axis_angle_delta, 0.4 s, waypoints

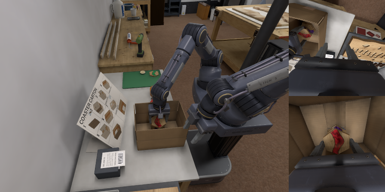R 453 110 920, 0 0 -100, 100 0 0, 82. L 356 306 1074, 26 4 -97, -16 99 0, 60. Base. Camera 557 619 1591, -4 -74 -68, -100 8 -3

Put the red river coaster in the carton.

right position: 0.0 0.0 -4.9; rotation: -0.90 -0.38 0.24 0.4; gripper: 7.0
left position: 0.0 -0.1 0.0; rotation: 0.52 0.18 0.84 0.2
base: 0.0 0.0 0.0
